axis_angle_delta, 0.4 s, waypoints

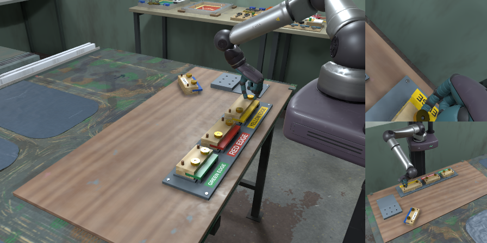R 433 -247 58, 0 0 -100, -92 -39 0, 10, tips 14 29 124, 15 63 125, 6 44 64, -10 41 57, -22 41 52. Base. Camera -96 808 602, 55 -67 -50, -77 -64 1

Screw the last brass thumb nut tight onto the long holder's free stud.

position: 0.1 0.0 0.1; rotation: 0.01 0.01 -1.00 5.0; gripper: 0.0; thumb: 0.7 4.2 -2.2; index: 0.9 -3.9 -2.3; middle: 0.0 0.1 0.0; ring: 0.0 0.1 -0.1; little: 0.0 0.1 -0.1
base: 0.0 0.0 0.0
